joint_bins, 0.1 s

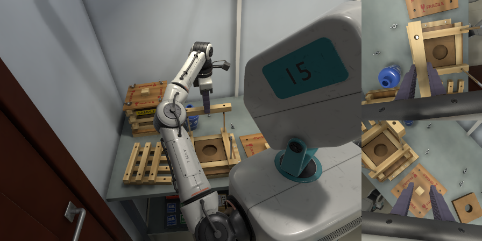R joints 124 61 -80 125 -70 96 -131, 378 -207 270, 36 13 -92, 34 -94 0, 40. L joints 118 1 -101 50 118 -100 -62, 533 16 243, 0 0 -100, -94 35 0, 25. Torso joints 272. Base. Camera -154 321 846, 73 -19 -66, -37 -92 -14

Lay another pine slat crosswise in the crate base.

128 128 128 127 128 128 128 79 125 130 125 135 128 134 130 0 128 128 128 128
